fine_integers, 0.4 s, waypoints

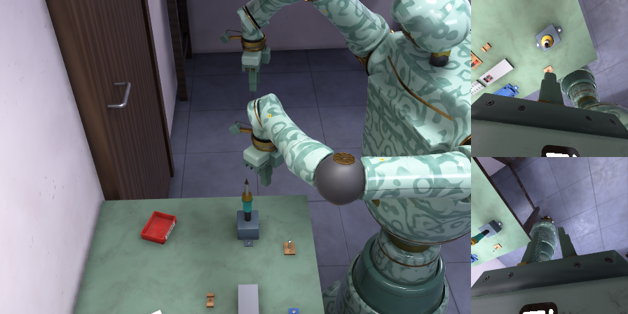R 331 -421 1083, 0 0 -100, -48 -88 0, 32. L 410 -88 1022, 1 0 -100, -88 -48 0, 0. Base. Camera 714 791 1932, -19 -72 -67, -96 28 -4
33052,-42128,108327,30453,-7717,-62,3173,40998,-8799,102169,-26981,16049,-80,0,0,0,0

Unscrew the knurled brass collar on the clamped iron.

33068,-42117,108328,30453,-7716,-62,3173,40992,-8803,102194,-31216,3883,-74,0,30,-31,2
